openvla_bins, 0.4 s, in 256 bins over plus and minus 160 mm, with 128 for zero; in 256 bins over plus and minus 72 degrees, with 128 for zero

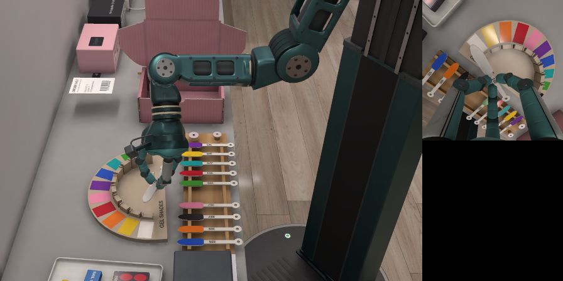R -113 85 1159, -17 79 59, -28 -61 74, 9, tips 0 -11 152, 14 8 153, -10 6 152. Base. Camera 897, 3 -77 -64

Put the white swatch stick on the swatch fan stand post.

115 134 129 134 123 109 0 128 128 128 128 128 128 128 128 128 128 128 128
